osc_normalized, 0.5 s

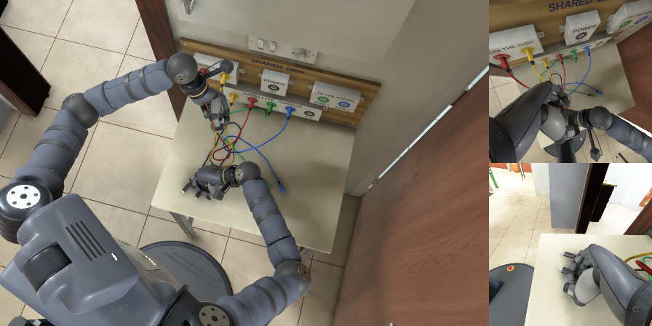R 373 39 -3, -46 5 -89, 12 99 0, 0, tips 18 37 106, 18 57 108, 6 44 68, -10 40 61, -21 40 54. L 518 32 240, -47 -65 -60, -68 -17 71, 10, tips 17 -29 107, 18 -65 108, 6 -44 74, -10 -40 67, -21 -39 60. Base. Camera 149 -267 1368, 26 17 -95, 54 -84 0

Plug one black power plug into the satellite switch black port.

[0.022, -0.011, 0.093, -0.004, 0.006, -0.028, 0.99, -0.004, 0.006, -0.002, 0.000, 0.000, 0.000, 0.000, 0.000, -0.015, 0.001, 0.007, -0.019, -0.005, 0.007, -0.014, -0.027, 0.011, -0.017, -0.010, 0.002, 0.007, 0.78, 0.000, 0.000, 0.000, 0.000, 0.000, 0.000, 0.000, 0.000, 0.000, 0.000, 0.000, 0.000, 0.000, 0.000, 0.000, 0.000, 0.000, 0.000]
